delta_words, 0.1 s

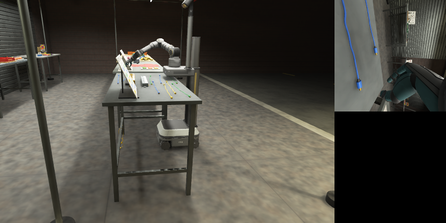R -451 277 2571, -16 76 63, -98 -2 -22, 14, tips 12 21 104, 13 58 106, 5 36 62. Base. Camera 1203, 1 31 95, 100 -2 0

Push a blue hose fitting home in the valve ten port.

R left 3 down 46 away 8 cw 9 tipright 1 close 1t500500500i500500500m500500499 B500500500
